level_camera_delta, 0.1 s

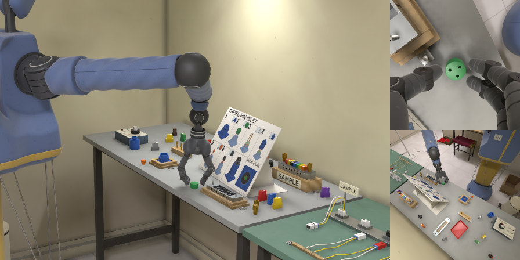R 11 824 2404, -5 100 0, -100 -5 8, 38, tips 0 -31 176, 15 30 178, -15 30 178. Camera 859, 0 25 97, 100 -1 0

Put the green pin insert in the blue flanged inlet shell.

R500508500500500500500t500500500i500500500m500500500
